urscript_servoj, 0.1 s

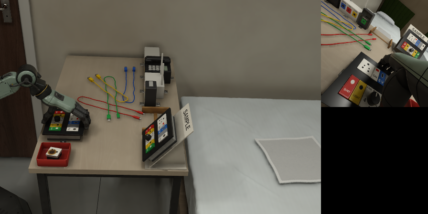R joints -47 -10 122 -8 -76 15, 376 304 31, -1 2 -100, 85 52 0, 115, tips 19 -31 137, 27 142 138, 5 142 139, -16 142 135. Torso joints 618. Base. Camera 1308 -698 1013, -38 74 -55, 87 49 6
servoj([-0.8165, -0.1673, 2.1281, -0.1418, -1.3320, 0.2628])
rq_move(0)
set_thumb([0.019, -0.031, 0.137])
set_index([0.027, 0.142, 0.138])
set_middle([0.005, 0.142, 0.139])
set_ring([-0.016, 0.142, 0.135])
set_torso([0.618])
set_base([0.000, 0.000, 0.0000])

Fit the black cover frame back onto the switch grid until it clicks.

servoj([-0.8168, -0.1713, 2.0854, -0.1444, -1.2923, 0.2690])
set_thumb([0.021, -0.029, 0.138])
set_index([0.027, 0.129, 0.144])
set_middle([0.006, 0.137, 0.141])
set_ring([-0.016, 0.141, 0.135])
